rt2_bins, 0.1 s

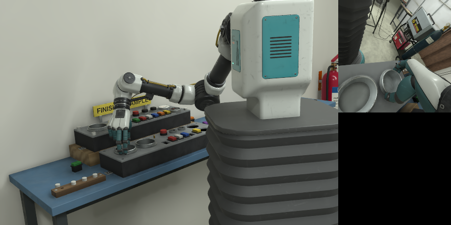R 400 -316 78, 2 1 -100, 17 99 1, 69, tips 16 6 124, 23 88 126, 6 90 125, -10 43 56, -22 41 51. Base. Camera 335 1038 535, -7 -97 -24, -99 9 -6

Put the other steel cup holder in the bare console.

0 128 128 128 128 128 128 112 128 127 129 128 129 128 128 129 128 128 128 128 128 128 128 128 128 128
